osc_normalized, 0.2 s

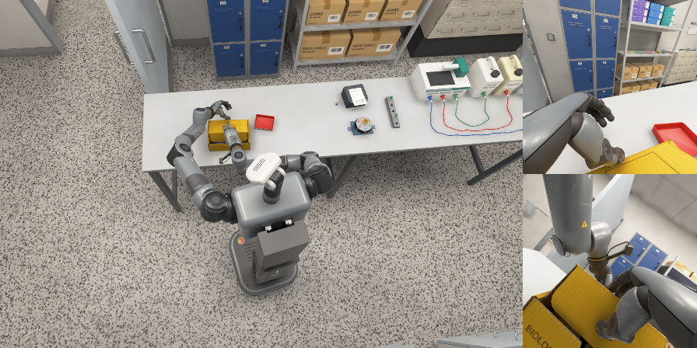R 559 55 1043, 61 -2 -79, 79 -3 62, 43, tips 17 17 123, 26 77 125, 6 76 124, -13 41 64. L 707 12 1005, -17 -61 -78, -96 27 0, 49, tips 17 -14 124, 27 -80 124, 6 -80 124, -13 -40 67. Base. Camera -316 195 2639, 35 -14 -93, -30 -95 3

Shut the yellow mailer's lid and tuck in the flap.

[-0.031, 0.012, -0.044, 0.000, 0.000, 0.000, 0.12, 0.000, 0.000, 0.000, 0.000, 0.000, 0.000, 0.000, 0.000, 0.000, 0.001, 0.002, 0.009, 0.000, 0.000, 0.000, 0.000, 0.000, 0.000, -0.20, -0.002, 0.003, -0.006, 0.000, 0.000, 0.000, 0.000, 0.000, 0.000, 0.000, 0.000, 0.000, 0.000, 0.000, 0.000]
